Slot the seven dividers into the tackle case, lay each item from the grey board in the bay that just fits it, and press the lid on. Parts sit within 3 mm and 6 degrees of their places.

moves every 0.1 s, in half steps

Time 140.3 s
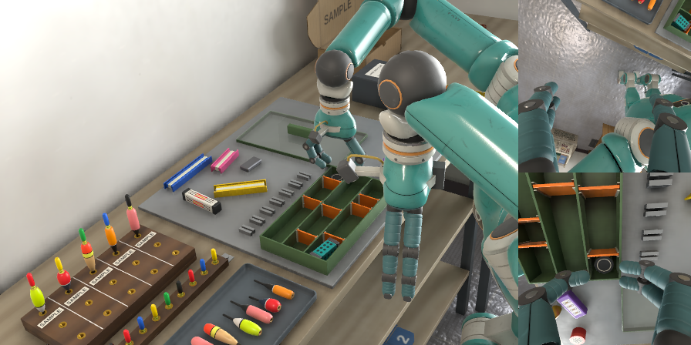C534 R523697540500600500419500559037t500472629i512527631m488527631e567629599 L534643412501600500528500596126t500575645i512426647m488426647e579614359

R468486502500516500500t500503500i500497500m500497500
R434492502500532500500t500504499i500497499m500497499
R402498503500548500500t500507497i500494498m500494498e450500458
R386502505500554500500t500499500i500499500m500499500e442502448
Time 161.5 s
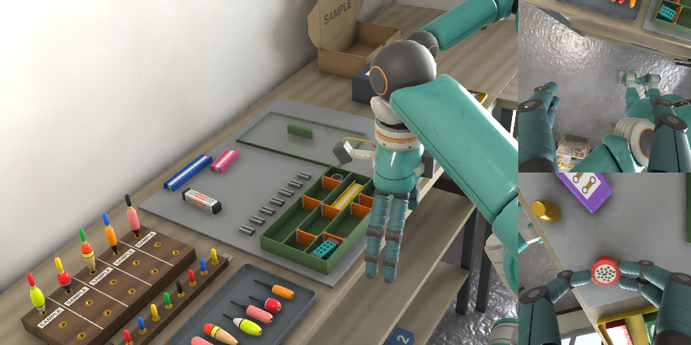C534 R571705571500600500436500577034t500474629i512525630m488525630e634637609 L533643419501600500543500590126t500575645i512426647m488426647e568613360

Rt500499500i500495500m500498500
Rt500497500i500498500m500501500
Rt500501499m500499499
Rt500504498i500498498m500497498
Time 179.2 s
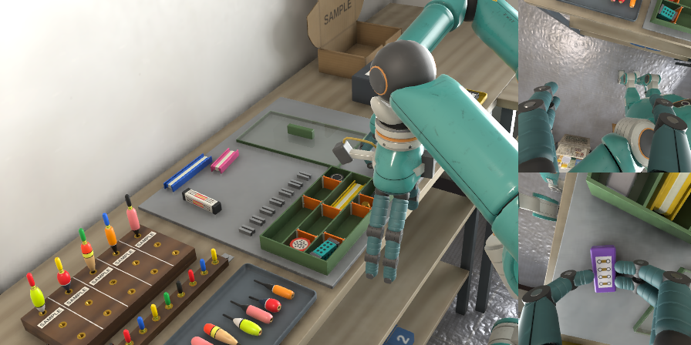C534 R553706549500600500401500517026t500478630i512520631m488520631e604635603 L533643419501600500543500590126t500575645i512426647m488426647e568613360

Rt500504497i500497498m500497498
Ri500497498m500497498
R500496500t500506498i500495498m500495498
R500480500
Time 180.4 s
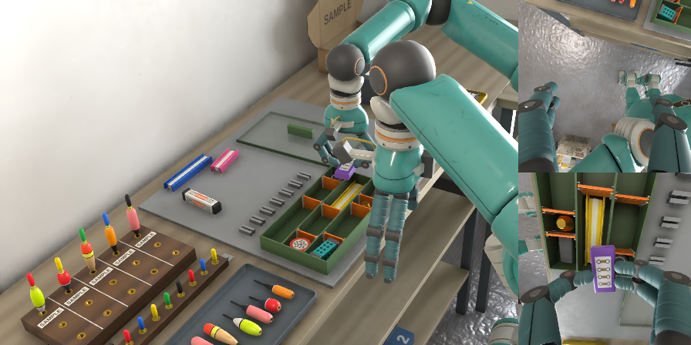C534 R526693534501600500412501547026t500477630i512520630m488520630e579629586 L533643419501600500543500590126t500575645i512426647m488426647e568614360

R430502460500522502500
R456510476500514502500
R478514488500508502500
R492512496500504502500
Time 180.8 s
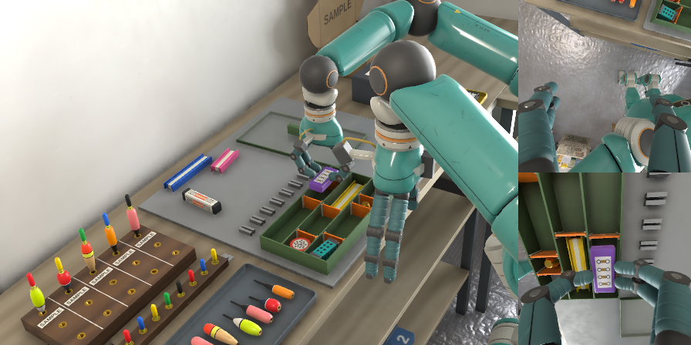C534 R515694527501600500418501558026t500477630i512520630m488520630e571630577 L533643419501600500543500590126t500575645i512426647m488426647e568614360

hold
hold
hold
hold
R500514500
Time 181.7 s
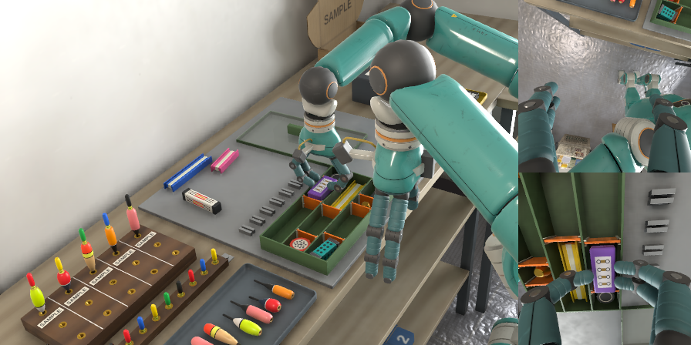C534 R515700527500600500419500558026t500477630i512520630m488520630e570633577 L533643419501600500543500590126t500575645i512426647m488426647e568614360

R500502500
hold
hold
R500500498
R498500498t500505497i500496499m500496499
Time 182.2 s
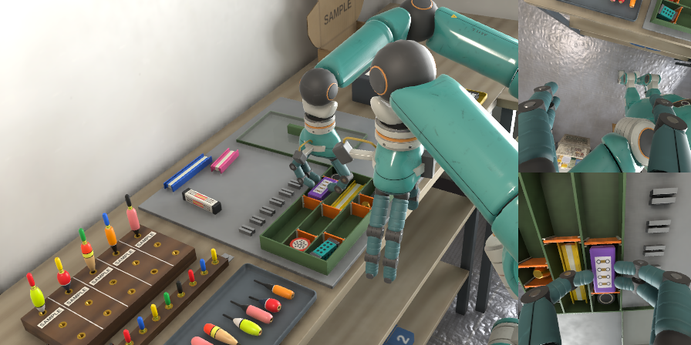C534 R515700527500600500419500558026t500477630i512520630m488520630e570633577 L533643419501600500543500590126t500575645i512426647m488426647e568614360

Rt500502499i500499500m500499500
Rt500499500i500501500m500501500
Rt500497500i500502500m500502500
Rt500496500i500504500m500504500
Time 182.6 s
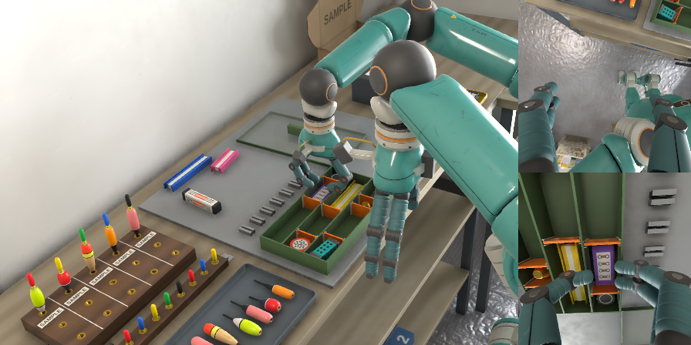C534 R514700527500600500419500558028t500476630i512521631m488521631e569633577 L533643419501600500543500590126t500575645i512426647m488426647e568614360

Rt500494500i500507500m500507500
hold
hold
R500498500500502500500t500499500
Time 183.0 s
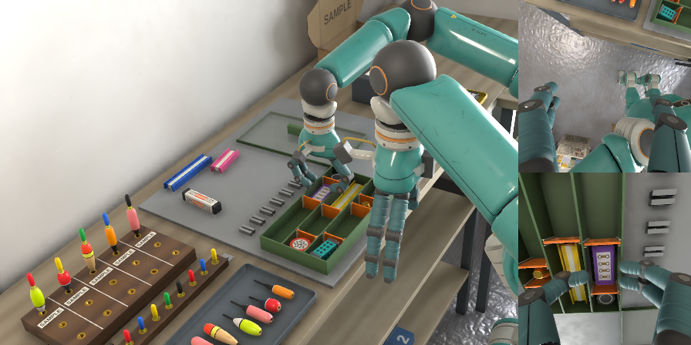C534 R514700527500600500419500558039t500471629i512527631m488527631e569633577 L533643419501600500543500590126t500575645i512426647m488426647e568614360

hold
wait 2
R500498500
R500496500
R500492500
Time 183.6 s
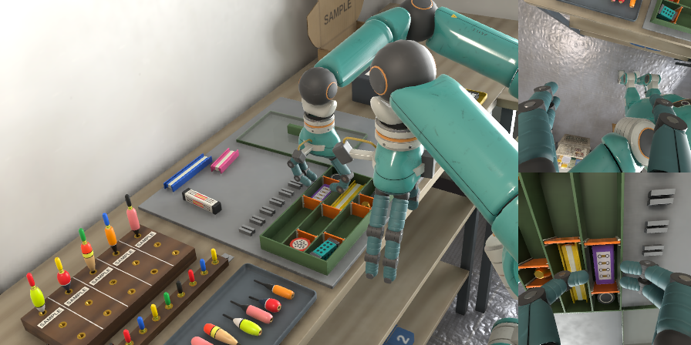C534 R514700527500600500419500559039t500471629i512527631m488527631e569633577 L533643419501600500543500590126t500575645i512426647m488426647e568614360

R500488500
R500484500t500504500i500497500m500497500
R502480506t500504499i500498499m500498499
R506476514t500503500i500497500m500497500
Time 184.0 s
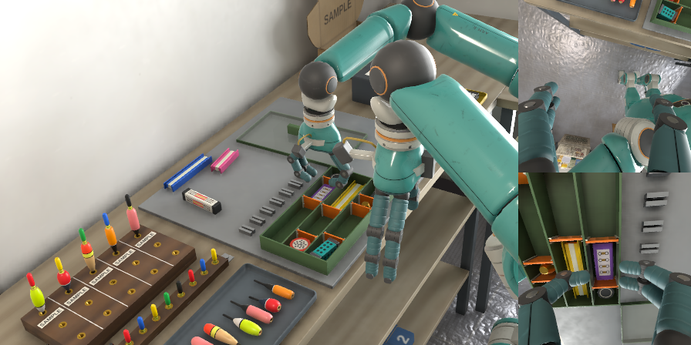C534 R515696528500600500419500559035t500473629i512526631m488526631e570632577 L533643419501600500543500590126t500575645i512426647m488426647e568614360

R510482530t500501500i500499500m500499500e522484518
R514492544i500498500m500498500
R512498540
R510500526i500499500m500499500
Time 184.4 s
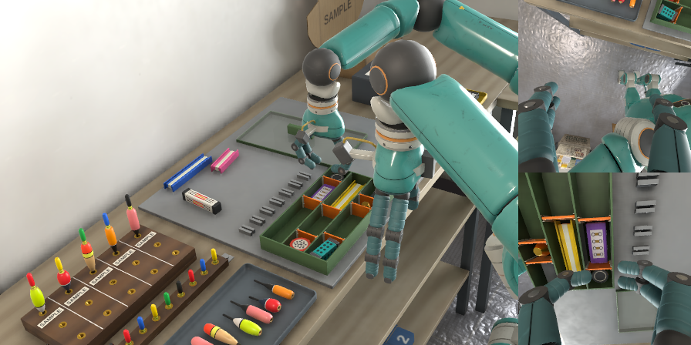C534 R517694535500600500419500559033t500475629i512524630m488524630e575630582 L533643419501600500543500590126t500575645i512426647m488426647e568614360

R504500512t500501500i500498500m500498500
Ri500500501m500500501
Ri500501500
R500500500i500501500m500501500
B501500501
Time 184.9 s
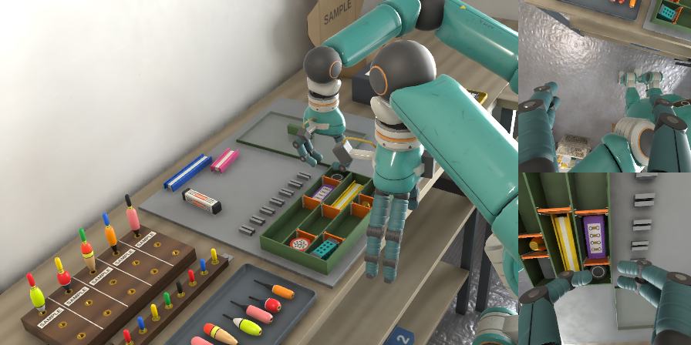C534 R518694537500600500419500559032t500475629i512524631m488524631e576630583 L533643419501600500543500590126t500575645i512426647m488426647e568614360

B506499509
Rt500499500 B515498525
B526497542
B534496554
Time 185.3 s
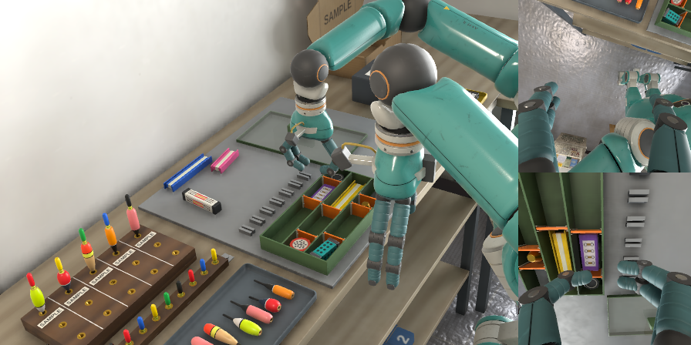C534 R508693532500600500415500553032t500475629i512524631m488524631e563630582 L532643415500600500537500593126t500575645i512426647m488426647e571614359

B539495562
B541495565
B539496562
B534496554
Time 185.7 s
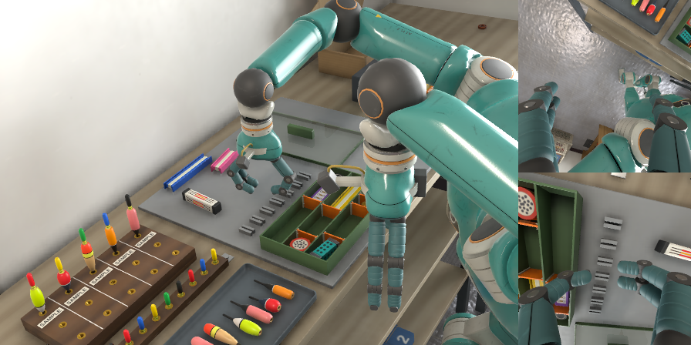C534 R482694516500600500407500536032t500475629i512524631m488524631e526630576 L528643407501600500518500598126t500575645i512426647m488426647e577614358

B526497542
B516498527
B506499510
hold
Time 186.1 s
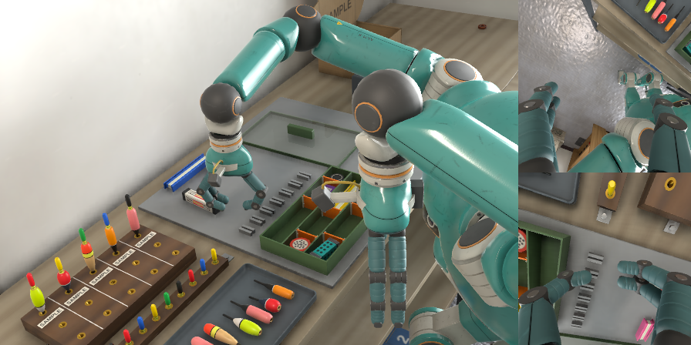C534 R471694507500600500404500527032t500475629i512524631m488524631e510630571 L526643402501600500509500600126t500575645i512426647m488426647e580614358

hold
hold
hold
hold
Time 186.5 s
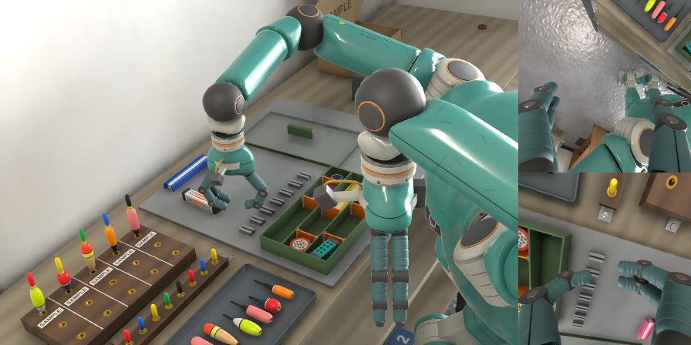C534 R472694507500600500404500527032t500475629i512524631m488524631e511630571 L527643402501600500510500600126t500575645i512426647m488426647e580614358

hold
R492496514500502500500
R482494532500504500500
R468498558500510500500
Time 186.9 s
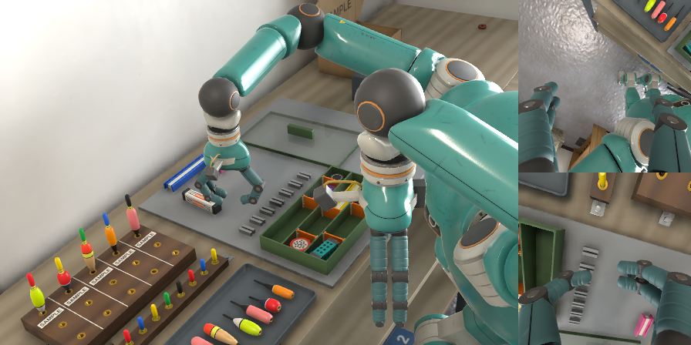C534 R469693512500600500404500530032t500475629i512524631m488524631e511630573 L527643402501600500510500600126t500575645i512426647m488426647e580614359

R454504580500514500500
R443506596500518500500
R441504600502518500500e512508526
R441504602502518500500e510506520
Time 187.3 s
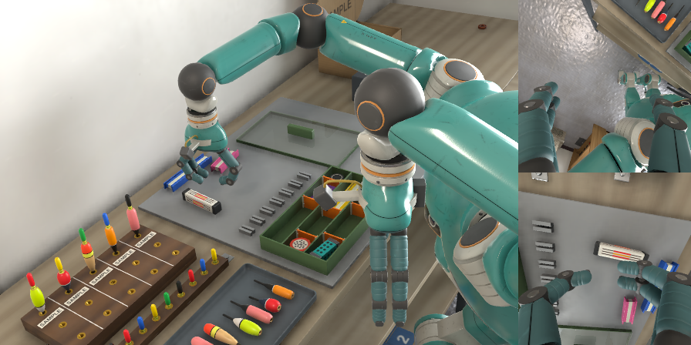C534 R456694533500600500409500542032t500475629i512524631m488524631e514633580 L527643402501600500510500600126t500575645i512426647m488426647e580614358

R441504600502518500500
R443506600502518500500
R447506594500516500500
R454504580500514502500
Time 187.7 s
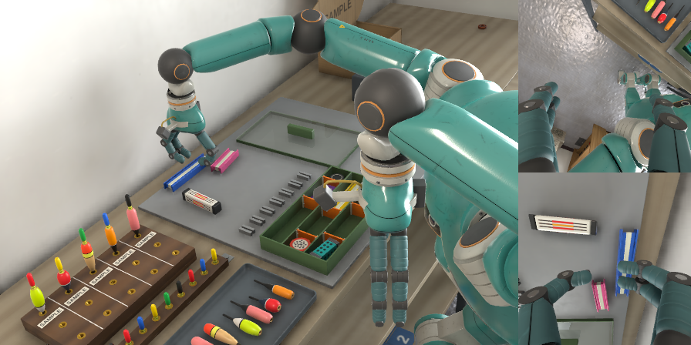C534 R444695554501600499416501554032t500475629i512524631m488524631e514637581 L527643402501600500510500600126t500575645i512426647m488426647e580613358

R464504562502512502500
R478510538502508500500
R490516516
R496512504
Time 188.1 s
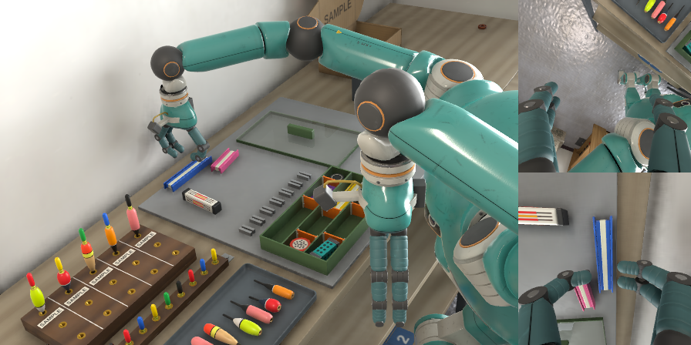C534 R440697561501600500418501558032t500475629i512524631m488524631e512640580 L527643402501600500510500600126t500575645i512426647m488426647e580613358

R498506502
hold
hold
hold
R498518496500502500500
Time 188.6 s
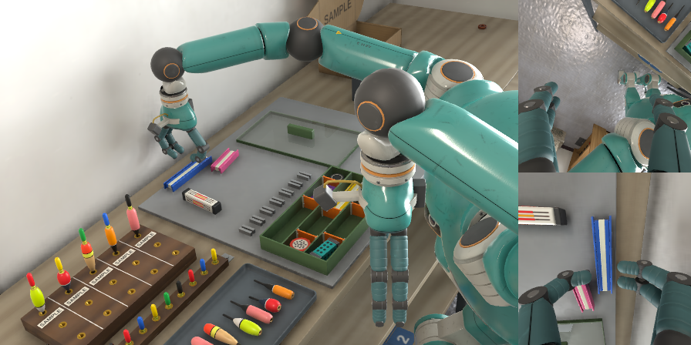C534 R440698561500600500418500557032t500475629i512524631m488524631e512640580 L527643402501600500510500600126t500575645i512426647m488426647e580613358

R496536492
R496536494500502500500e496510496
R500526498
R500514500
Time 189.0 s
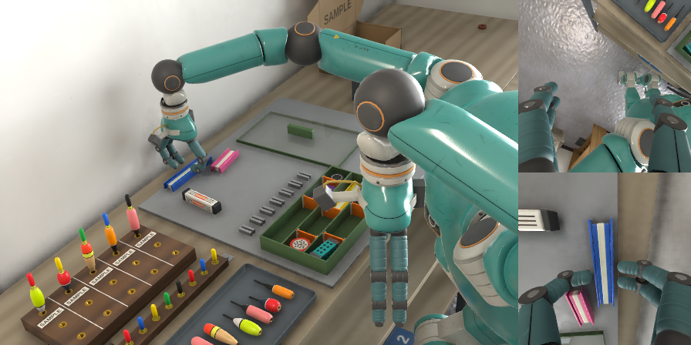C534 R439704560500600500419500559032t500475629i512524631m488524631e511643579 L527643402501600500510500600126t500575645i512426647m488426647e580614358

R500506500t500504500i500496500m500496500
R500504500t500505500i500495500m500495500
Rt500505500i500495500m500495500
Rt500503500i500495500m500495500
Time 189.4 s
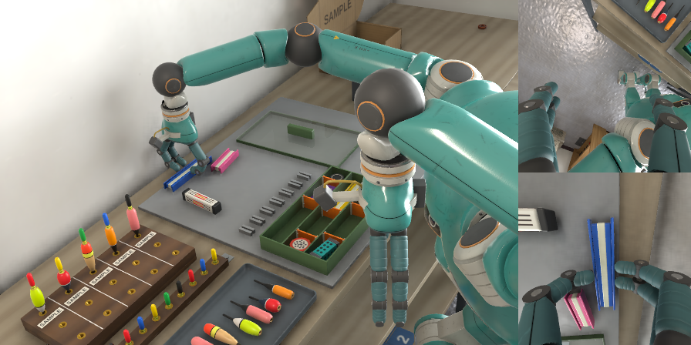C534 R439706560500600500419500559024t500479629i512520631m488520631e511643580 L527643402501600500510500600126t500575645i512426647m488426647e580614358

Rt500502500i500495500m500495500
Rt500497500i500499500m500499500
Rt500500499i500499499m500499499
Rt500502498i500499499m500499499
Rt500504499i500497499m500497499
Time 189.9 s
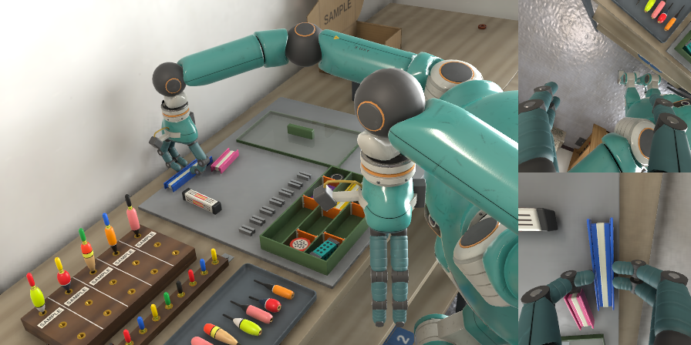C534 R439706560500600500419500559022t500479629i512518630m488518630e511643580 L527643402501600500510500600126t500575645i512426647m488426647e580614358

R500498500t500504499i500496499m500496499
R500482500t500505498
R502464496t500506497i500495498m500495498
R516444482t500507497i500495498m500495498
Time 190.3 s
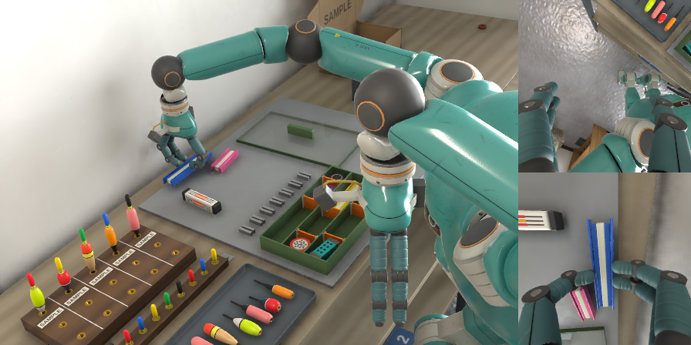C534 R440700559500600500419500559022t500479630i512517631m488517631e511642580 L527643402501600500510500600126t500575645i512426647m488426647e580614358

R534436464i500494498m500494498
R558456442e530462526
R576482424e530464526
R584496416
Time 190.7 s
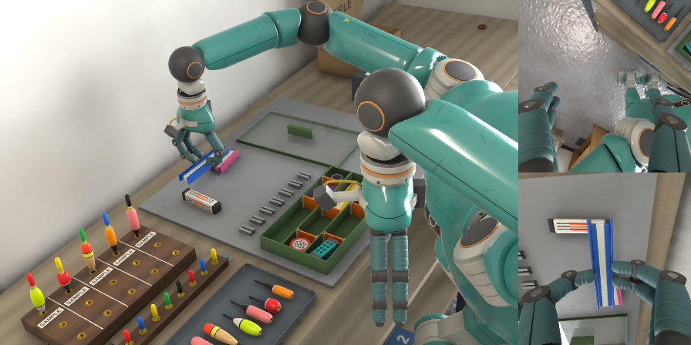C534 R454692546500600501419500559021t500479630i512517631m488517631e517634584 L527643402501600500510500600126t500575645i512426647m488426647e580614358

R586500414498500500500
R586500414
R586500414
R584500414e500480488
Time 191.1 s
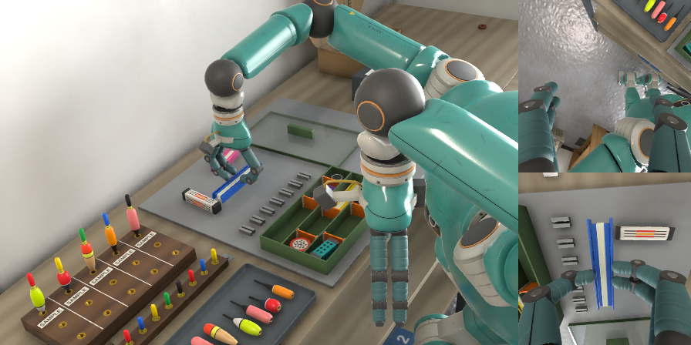C534 R473693527500600501419499559021t500479630i512517631m488517631e519630586 L527643402501600500510500600126t500575645i512426647m488426647e580614358

R584500414e496476480
R584500418498502498500
R580500420
R568498432
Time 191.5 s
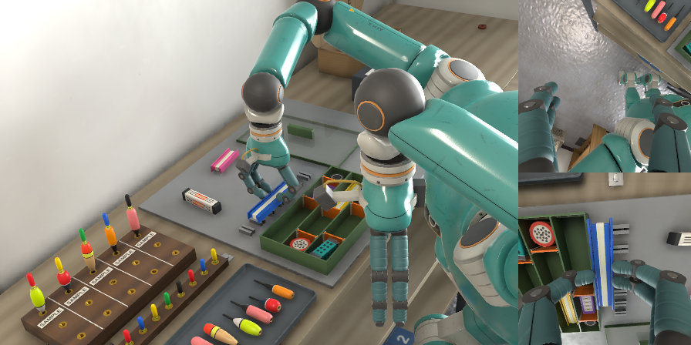C534 R491692510500600500420500559021t500479630i512517631m488517631e517626580 L527643402501600500510500600126t500575645i512426647m488426647e580614359

R554500446
R534508466
R516514484
R504512494
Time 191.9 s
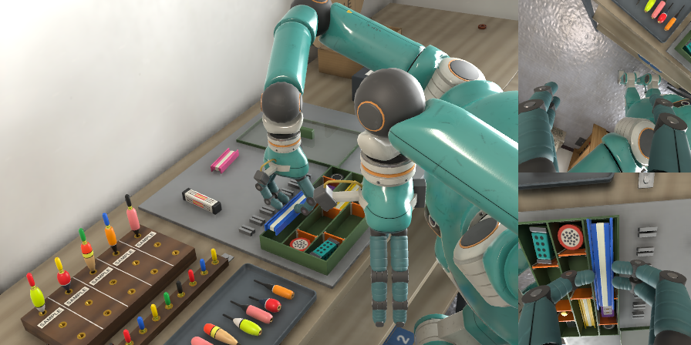C534 R498694504500600500420500560021t500479630i512517631m488517631e515625575 L527643402501600500510500600126t500575645i512426647m488426647e580614359

R500506498
hold
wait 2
R500504504500498500500
R502508504
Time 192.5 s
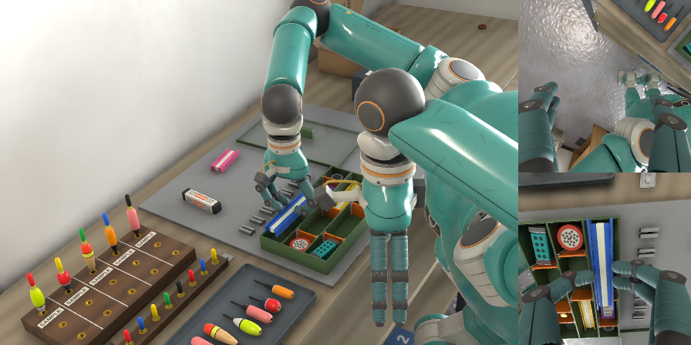C534 R497695504500600500419500559021t500479630i512517631m488517631e515625575 L527643402501600500510500600126t500575645i512426647m488426647e580614359

R502516504500498500500e500502502
R500522502e498504500
R500520500
R500516500
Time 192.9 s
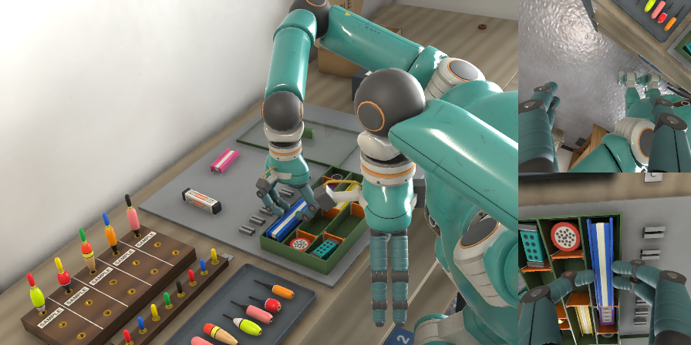C534 R498699504500600500419500558021t500479630i512517631m488517631e514627575 L527643402501600500510500600126t500575645i512426647m488426647e580614358

R500508500
hold
hold
Rt500504498i500497499m500497499
Rt500501500i500499500m500499500
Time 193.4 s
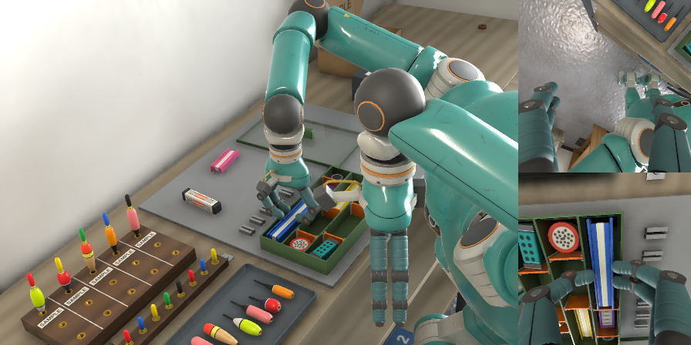C534 R498700504500600500419500558021t500479630i512517631m488517631e514627575 L527643402501600500510500600126t500575645i512426647m488426647e580614359

Rt500498500i500502500m500502500
Rt500497500i500503500m500503500
Rt500495500i500505500m500505500
Rt500495500i500508500m500508500
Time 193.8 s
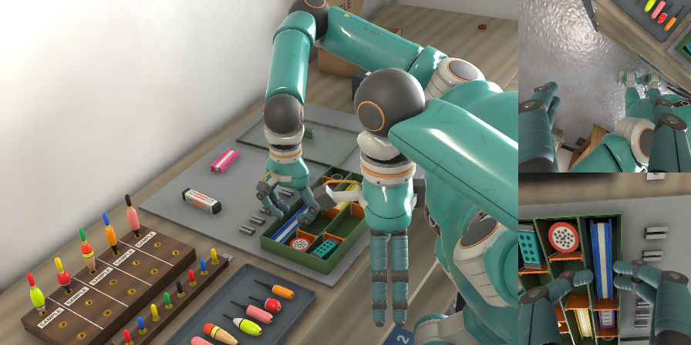C534 R498700504500600500419500558027t500476630i512520631m488520631e514627575 L527643402501600500510500600126t500575645i512426647m488426647e580614359

Rt500497499
Rm500504499
Ri500501499
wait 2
R500498500
